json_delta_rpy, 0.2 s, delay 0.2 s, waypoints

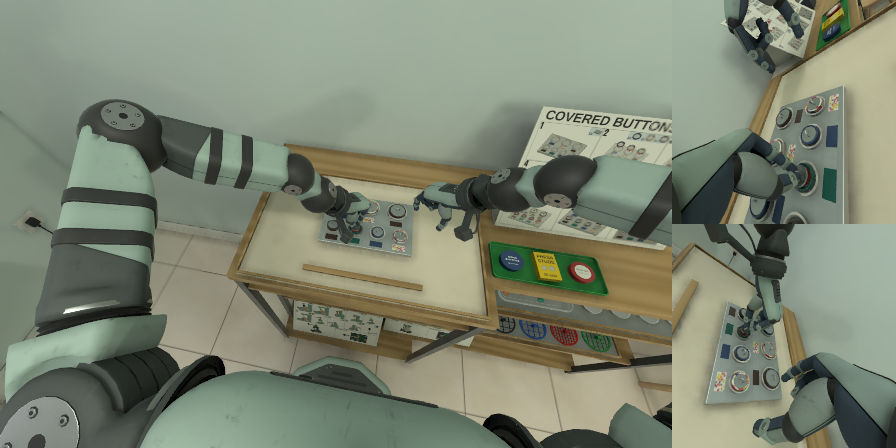R 494 -134 127, 0 0 -100, 69 73 0, 37, tips 12 6 105, 12 73 105, 6 37 62, -8 34 55. L 496 25 55, -1 -1 -100, -76 65 0, 0, tips 13 -33 104, 15 -43 105, 5 -38 52, -9 -36 47. Base. Head 10 57. Camera 124 11 623, 53 9 -84, 17 -98 0

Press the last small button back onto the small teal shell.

{"right": {"rotation": {"roll": -0.2, "pitch": -0.1, "yaw": 0.0}, "thumb": {"thumb_x": 0.0, "thumb_y": -0.2, "thumb_z": 0.0}, "index": {"index_x": -0.1, "index_y": 0.2, "index_z": -0.1}, "middle": {"middle_x": -0.4, "middle_y": -0.1, "middle_z": -0.7}, "ring": {"ring_x": 0.0, "ring_y": 0.0, "ring_z": 0.1}}, "left": {"position": {"x": -2.0, "y": -0.3, "z": -16.0}, "grip": 0.01, "thumb": {"thumb_x": 2.3, "thumb_y": -10.6, "thumb_z": -3.4}, "index": {"index_x": 0.7, "index_y": 10.4, "index_z": -4.4}, "middle": {"middle_x": -0.1, "middle_y": 1.4, "middle_z": 1.1}, "ring": {"ring_x": 0.0, "ring_y": -1.0, "ring_z": -1.0}}, "base": {"forward": 0.2, "left": 0.0, "turn_left": 0.0}}
